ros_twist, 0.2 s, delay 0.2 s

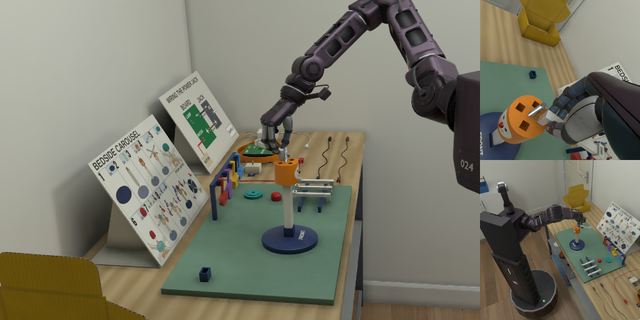R 327 -420 253, 3 1 -100, 100 4 3, 7, tips 13 28 104, 20 47 105, 6 48 105, -8 36 47, -18 35 43. Base. Camera 1028 799 730, -41 -85 -34, -88 46 -7

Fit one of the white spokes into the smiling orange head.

twist: {linear: {x: 0.001, y: 0.003, z: -0.021}, angular: {x: 0.00, y: 0.00, z: 0.00}}
gripper: {position: 0.000}
thumb: {thumb_x: 0.000, thumb_y: 0.000, thumb_z: 0.000}
index: {index_x: 0.000, index_y: 0.000, index_z: 0.000}
middle: {middle_x: 0.000, middle_y: 0.000, middle_z: 0.000}
ring: {ring_x: 0.000, ring_y: 0.000, ring_z: 0.000}
little: {little_x: 0.000, little_y: 0.000, little_z: 0.000}
cmd_vel: {linear: {x: 0.000, y: 0.000}, angular: {z: 0.00}}
